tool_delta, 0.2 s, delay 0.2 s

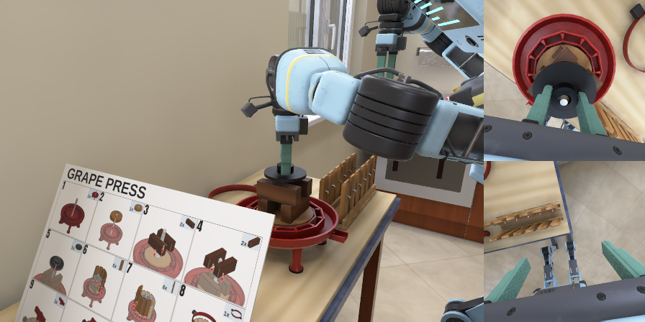R 433 89 1084, 0 100 0, 57 0 82, 110. L 96 258 747, 0 100 0, 8 0 100, 38. Base. Camera 1264, 0 31 95, 100 1 0

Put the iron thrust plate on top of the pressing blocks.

R500500500 L499499511500500500490 B500500500
